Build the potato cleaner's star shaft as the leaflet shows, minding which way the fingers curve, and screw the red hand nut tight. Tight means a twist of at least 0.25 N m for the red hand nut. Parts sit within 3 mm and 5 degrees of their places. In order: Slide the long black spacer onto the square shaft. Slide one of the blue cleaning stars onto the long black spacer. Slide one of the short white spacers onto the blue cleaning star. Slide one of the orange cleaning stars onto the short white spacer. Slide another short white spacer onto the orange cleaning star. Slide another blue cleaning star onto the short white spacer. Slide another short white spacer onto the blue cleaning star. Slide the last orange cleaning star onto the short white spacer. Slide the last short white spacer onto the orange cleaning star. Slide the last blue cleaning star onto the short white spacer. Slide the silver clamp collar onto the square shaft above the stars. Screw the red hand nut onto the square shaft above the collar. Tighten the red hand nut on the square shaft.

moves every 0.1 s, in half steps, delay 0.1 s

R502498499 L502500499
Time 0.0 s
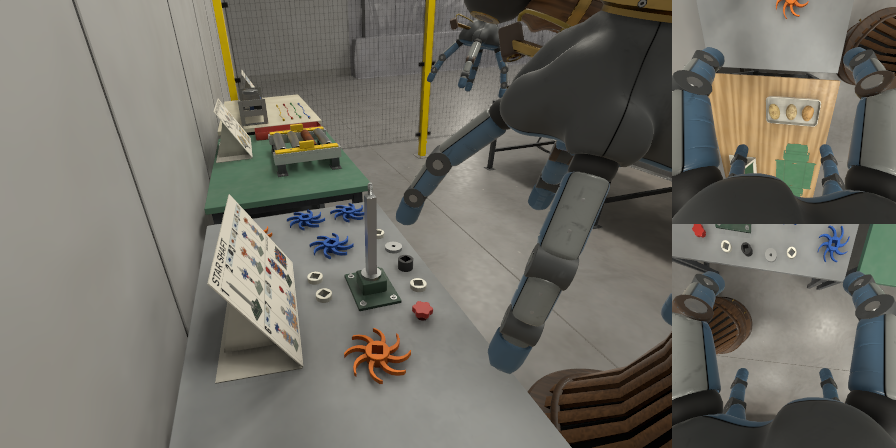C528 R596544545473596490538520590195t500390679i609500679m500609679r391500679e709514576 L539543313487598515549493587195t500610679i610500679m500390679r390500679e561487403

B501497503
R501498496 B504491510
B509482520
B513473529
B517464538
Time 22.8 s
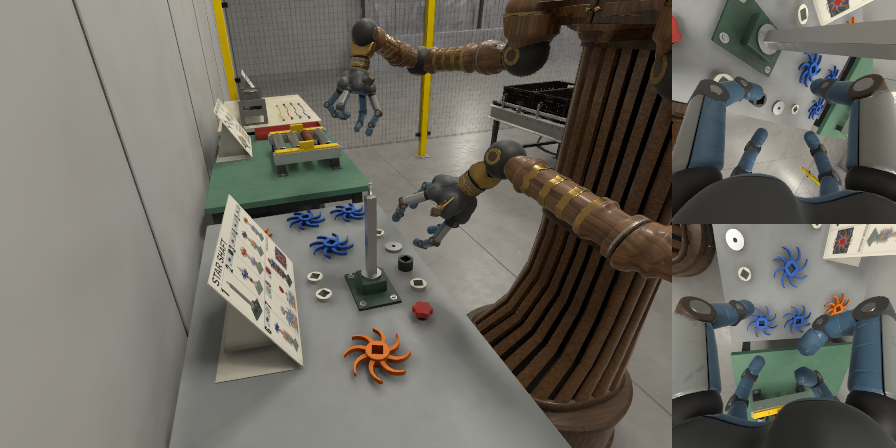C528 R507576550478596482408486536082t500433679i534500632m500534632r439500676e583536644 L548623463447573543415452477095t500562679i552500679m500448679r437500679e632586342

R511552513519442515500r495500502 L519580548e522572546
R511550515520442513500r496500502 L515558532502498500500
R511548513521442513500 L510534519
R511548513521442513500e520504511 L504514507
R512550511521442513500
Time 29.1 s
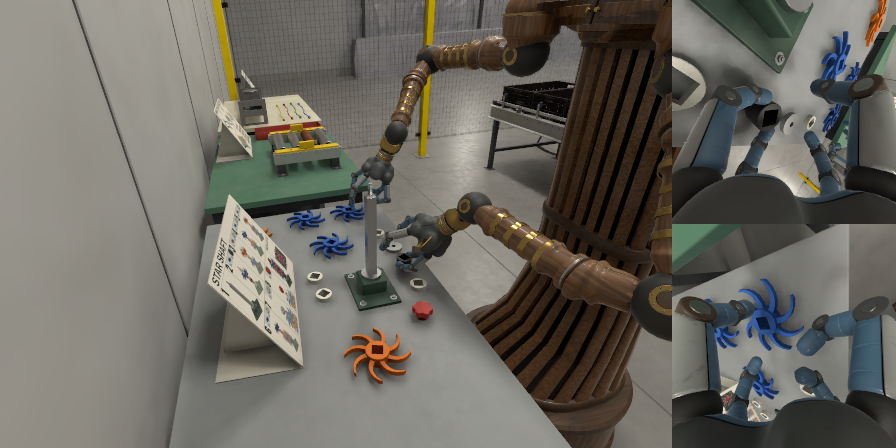C528 R518649571458591501561529427082t500433679i534500632m500534632r432500679e592533649 L540652482444571543417450475081t500562679i539502680m497461680r437500679e629604360

L502476499500502500500
L502452499e483484492
L499424494500506500500e473470483
L497402489500510500500e459452472
L496384481500512500500e450430461
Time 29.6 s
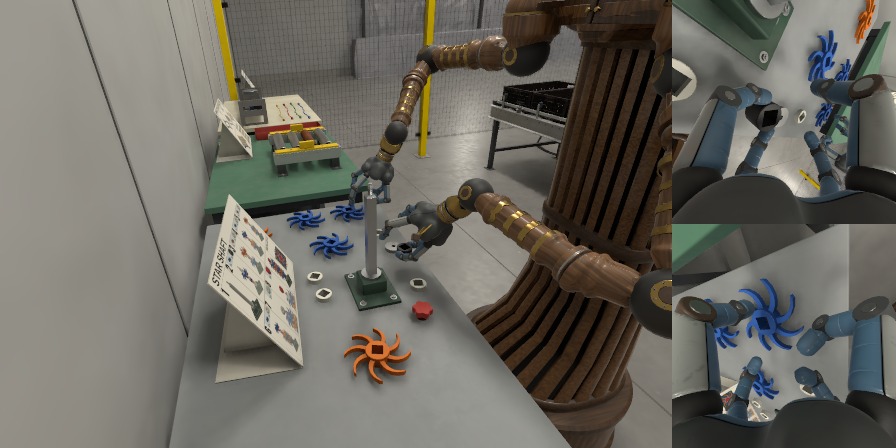C528 R518649571458591501561529427082t500433679i534500632m500534632r432500679e592533649 L539640481445571545417450477082t500562679i539502680m497461680r437500679e626601357

L493372476500514500500e449414455
L492368471500516500500e452400451
L491368469500518500500e459390449
L490368467500520500500e467386451
L484370465500518500500
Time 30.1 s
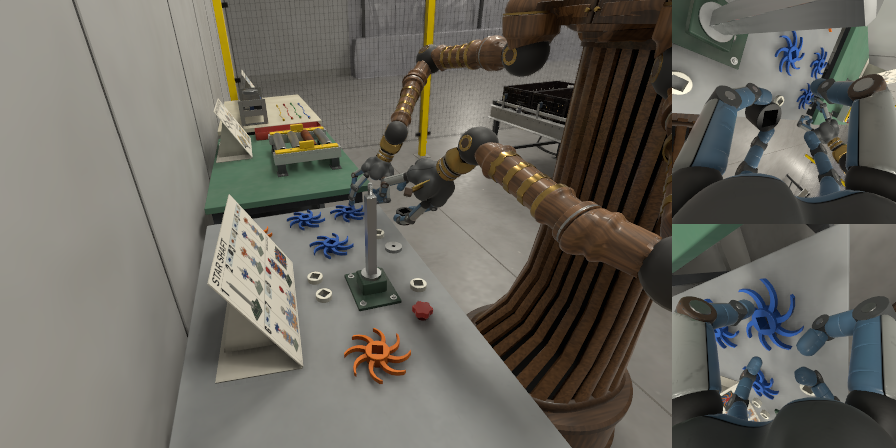C528 R518649571458591501561529427082t500433679i534500632m500534632r432500679e592533649 L537606474452571552414450490082t500562679i539502680m497461680r437500679e614577345

L477372466502518500500
L469374466502516500500
L458390467502514500500
L455410473502512499500
L460436480
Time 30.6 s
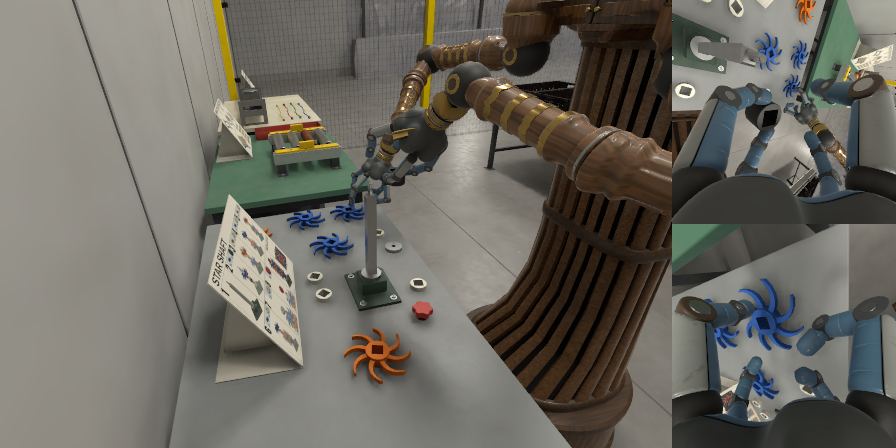C528 R518649571458591501561529427082t500433679i534500632m500534632r432500679e592533649 L528572465461571559413450503082t500562679i539502680m497461680r437500679e607545336

L468458486502504500500
L483480492
L497494495500500502500
hold
hold
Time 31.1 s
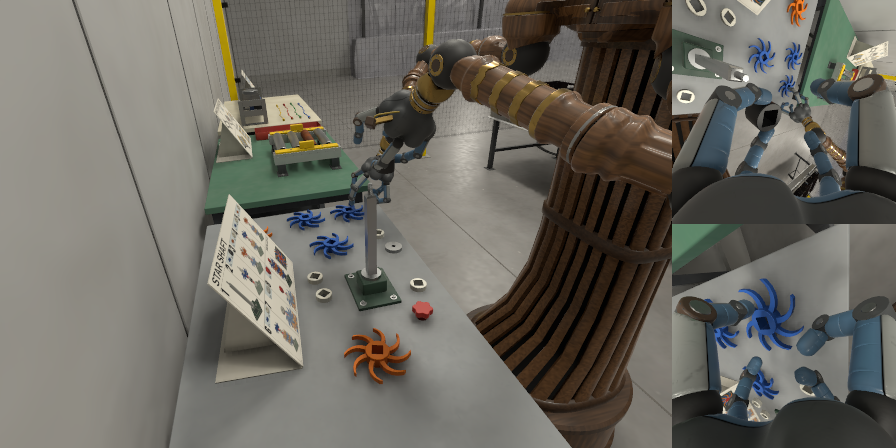C528 R518649571458591501561529427082t500433679i534500632m500534632r432500679e592533649 L523566463462571559413450505082t500562679i539502680m497461680r437500679e605542337

hold
hold
L483500486
L465500475498500500500
L458504471498502500500
L461510474496502499500e491496504
